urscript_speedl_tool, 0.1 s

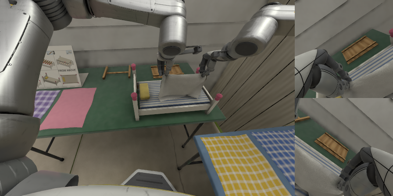R 281 312 439, 3 100 3, -8 -3 100, 0, tips 18 46 132, 22 61 135, 7 59 136, -11 54 131. L 92 307 436, 7 100 4, 8 3 -100, 0, tips 19 -52 131, 26 -61 137, 4 -54 135, -12 -51 131. Base. Head 6 48. Camera 568, 0 75 67, 100 0 0

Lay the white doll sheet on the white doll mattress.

speedl(in_tool([0.002, 0.031, 0.016, 0.00, 0.00, 0.00]), a=5) # right
rq_move(255) # right
set_thumb([0.000, 0.000, 0.000]) # right
set_index([0.000, 0.000, 0.000]) # right
set_middle([0.000, 0.000, 0.000]) # right
set_ring([0.000, 0.000, 0.000]) # right
speedl(in_tool([-0.003, -0.022, 0.018, 0.00, 0.00, 0.00]), a=5) # left
rq_move(255) # left
set_thumb([0.000, 0.000, 0.000]) # left
set_index([0.000, 0.000, 0.000]) # left
set_middle([0.000, 0.000, 0.000]) # left
set_ring([0.000, 0.000, 0.000]) # left
set_base([0.000, 0.000, 0.00])
set_head([0.00, 0.00])
